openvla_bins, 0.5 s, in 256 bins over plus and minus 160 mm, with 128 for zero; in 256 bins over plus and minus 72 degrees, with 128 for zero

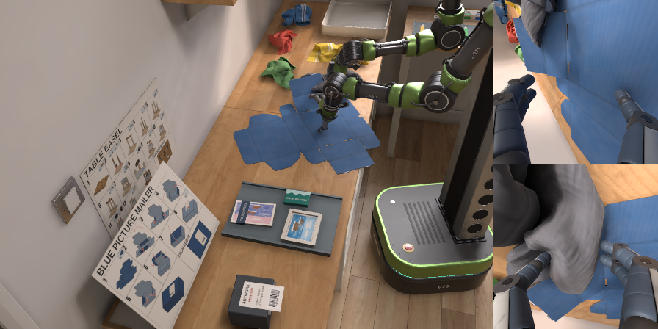R 369 -327 1974, -11 68 72, 19 73 -66, 72, tips 0 -46 145, 12 43 146, -12 44 146. L 279 -203 1826, -20 0 98, 19 98 4, 120, tips 0 69 145, 12 -68 146, -12 -68 146. Base. Camera 1221, -10 -71 -70

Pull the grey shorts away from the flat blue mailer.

128 129 129 128 128 128 144 128 128 128 128 128 128 128 128 128 128 128 128 128 128 128 254 128 128 128 128 128 128 128 128 128 128 128 128
